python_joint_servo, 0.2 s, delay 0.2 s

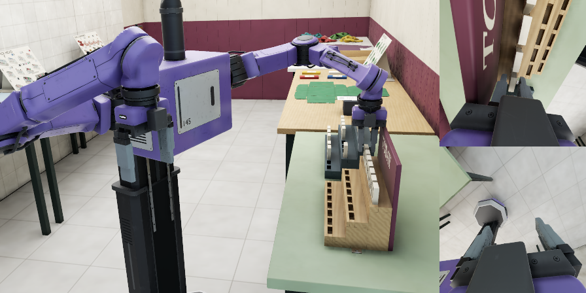R joints 78 99 131 124 -9 -149 91, 328 -408 330, 0 0 -100, 0 -100 0, 94. L joints 111 63 64 101 -52 -98 -2, 508 327 163, 0 0 -100, -92 -39 0, 26. Torso joints 741. Base. Camera 908 -958 648, -56 75 -34, 81 58 -4
right.servo_j([1.370, 1.730, 2.292, 2.172, -0.165, -2.601, 1.589])
right.gripper.move(0.094)
left.servo_j([1.938, 1.099, 1.117, 1.756, -0.912, -1.709, -0.035])
left.gripper.move(0.026)
torso.move(0.741)
base.move(0.000, 0.000, 0.000)

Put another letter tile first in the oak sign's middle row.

right.servo_j([1.370, 1.730, 2.293, 2.173, -0.163, -2.601, 1.591])
left.servo_j([2.097, 1.149, 1.112, 1.757, -0.756, -1.899, 0.002])
